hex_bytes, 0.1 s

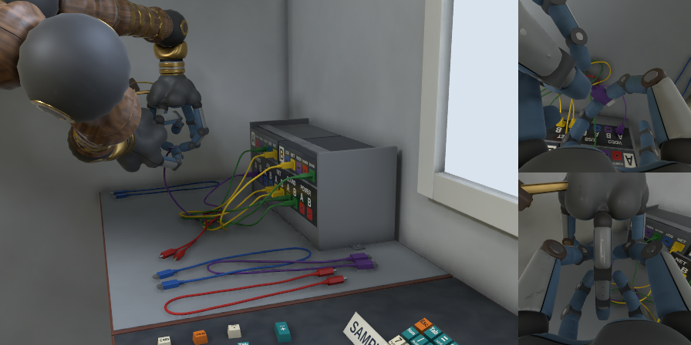R -218 208 1208, 28 17 94, 64 70 -32, 47, tips 0 -33 179, 33 0 179, 0 34 179, -32 0 179. L -201 245 1270, 0 100 0, -96 0 29, 15, tips 0 18 162, 116 0 177, 0 -17 162, -115 0 177. Base. Camera 1209, -1 23 97, 100 3 0

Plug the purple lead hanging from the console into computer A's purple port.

7C483C851800800800CDE8008178007EA8008008007E880081B8008008068007FD800800800FFC800800800800800800800800800800800800800800800
